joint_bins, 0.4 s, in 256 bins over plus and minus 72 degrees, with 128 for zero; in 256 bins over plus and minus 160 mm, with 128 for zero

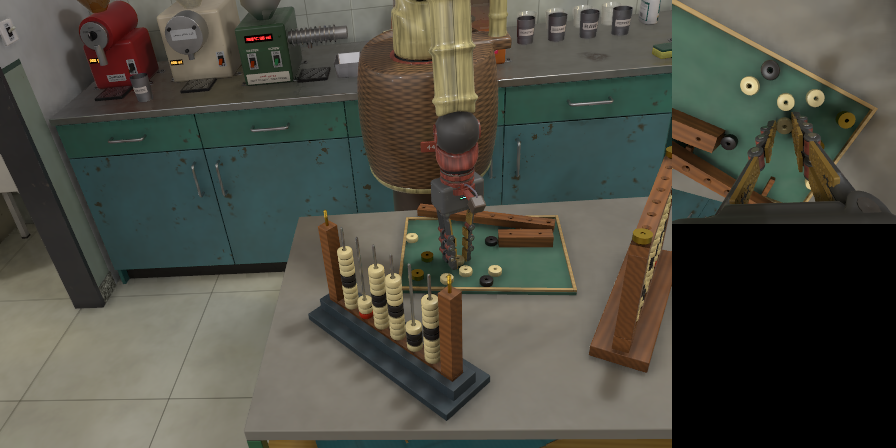R joints -3 36 37 91 0 16 161, 546 24 32, 0 0 -100, 38 -92 0, 25. Torso joints 417. Base. Camera 1549 -78 781, -83 -12 -54, -6 99 -12

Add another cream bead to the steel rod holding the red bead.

128 128 128 128 128 128 128 37 128 128 128 128
